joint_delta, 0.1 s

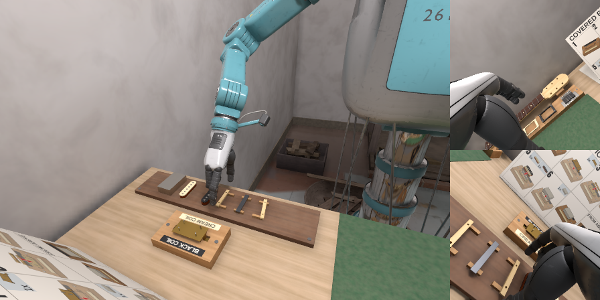R joints -15 59 -11 107 30 -40 33, 368 -406 50, 0 -1 -100, 100 0 0, 53, tips 15 0 124, 15 93 125, 6 44 74. L joints 101 16 -79 101 63 -97 80, 480 14 419, 0 0 -100, -100 0 0, 96, tips 15 12 123, 21 -106 124, 4 -106 125. Torso joints 446. Base. Camera 773 -169 414, -77 -42 -48, -45 89 -7

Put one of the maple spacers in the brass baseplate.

R504496496493499503497498t500502500i500499500m500500499 B500500500
